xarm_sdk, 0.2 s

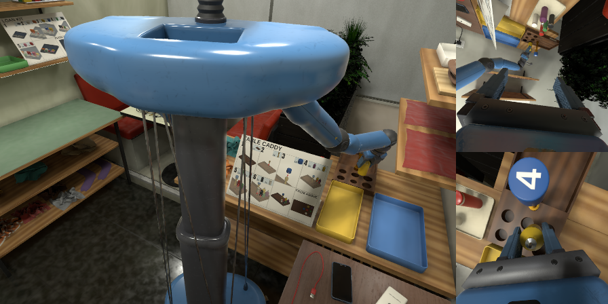R 480 -686 114, 36 8 -93, 21 -98 0, 41. L 511 -86 437, -3 -85 -53, 100 -4 0, 94. Base. Camera -708 -158 915, 82 12 -56, 16 -99 2
right.set_servo_cartesian([480.2, -685.9, 114.4, 179.9, -21.8, 11.9])
right.set_gripper_position(373)
left.set_servo_cartesian([511.2, -86.4, 436.8, 179.9, 58.1, 87.8])
left.set_gripper_position(850)
base.move(0.0, 0.0, 0.0)

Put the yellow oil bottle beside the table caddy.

right.set_servo_cartesian([479.2, -696.1, 114.9, 179.9, -21.8, 3.4])
right.set_gripper_position(342)
left.set_servo_cartesian([511.4, -86.3, 436.7, 179.9, 58.1, 87.8])
base.move(0.1, -0.1, 0.0)
